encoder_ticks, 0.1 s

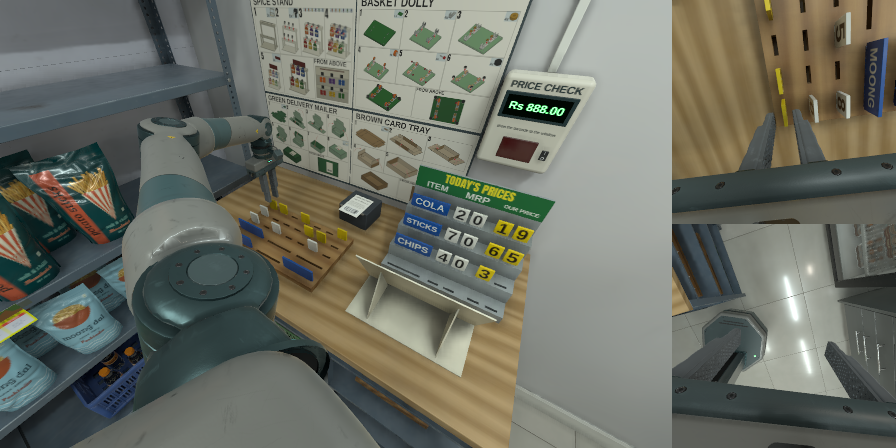R joints -15 130 20 118 -55 74 -145, 457 -390 351, 0 0 -100, 0 -100 0, 128. L joints 73 92 -91 57 -79 75 -102, 334 889 76, 0 0 -100, -91 -41 0, 27. Torso joints 765. Base. Head 57 41. Camera 99 73 639, 41 64 -65, 84 -54 0
1881,3527,2275,3394,1426,2885,402,128,2883,3096,1013,2698,1144,2906,888,27,765,0,0,2048,2700,2510

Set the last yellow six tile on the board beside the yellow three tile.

1881,3527,2275,3393,1427,2885,402,128,2860,3086,991,2688,1171,2870,881,27,765,0,0,2048,2700,2510
